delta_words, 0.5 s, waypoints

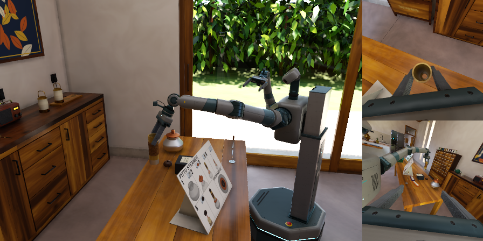R 578 514 2248, -62 26 -74, -78 -12 61, 128. L -164 623 1417, -48 86 -18, -34 0 94, 56. Base. Camera 890, 0 34 94, 100 1 0

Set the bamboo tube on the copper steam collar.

R right 0 tipaway 0 L up 1 tipaway 0 close 10 B557379498
